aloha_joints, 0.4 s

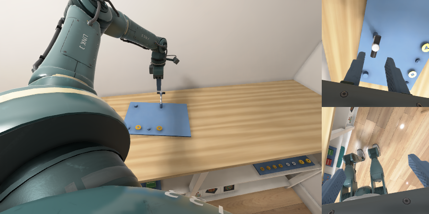R joints 135 46 -106 109 -55 97 -119, 372 -188 396, 0 0 -100, 0 -100 0, 110. L joints -54 132 15 70 -47 61 -52, 499 500 165, 1 0 -100, -72 -69 0, 36. Torso joints 401. Base. Head 46 42. Camera 87 60 556, 52 54 -67, 72 -69 0
[-0.936, 2.297, 0.270, 1.214, -0.815, 1.066, -0.916, 0.33, 2.364, 0.806, -1.844, 1.909, -0.962, 1.695, -2.076, 1.00, 0.401, 0.000, 0.000, 0.000, 0.804, 0.732]

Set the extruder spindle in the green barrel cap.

[-1.049, 2.324, 0.308, 1.164, -0.789, 1.017, -0.924, 0.33, 2.364, 0.806, -1.844, 1.910, -0.962, 1.695, -2.076, 1.00, 0.401, 0.000, 0.000, 0.000, 0.803, 0.732]
